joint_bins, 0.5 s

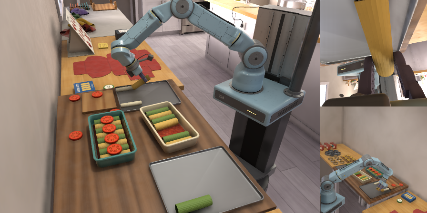R joints 41 54 14 77 -47 102 -34, 478 -302 62, -51 21 -83, -37 -93 -1, 28. Torso joints 555. Camera 1093 632 616, -51 -67 -54, -79 61 0

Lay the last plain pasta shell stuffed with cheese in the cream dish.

145 109 144 174 154 29 179 98 129
